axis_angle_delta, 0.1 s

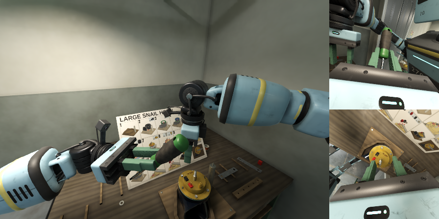R 543 -81 191, 0 1 -100, 96 -29 0, 46. L 424 25 277, -30 -93 22, -95 31 0, 27. Base. Camera 219 0 469, 94 0 -34, 0 -100 0

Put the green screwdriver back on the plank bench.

right position: 0.0 0.0 0.0; rotation: 0.62 -0.79 -0.05 0.1
left position: 0.0 0.0 0.0; rotation: -0.90 -0.12 0.42 0.1; gripper: 0.0
base: 0.1 -0.1 -0.5
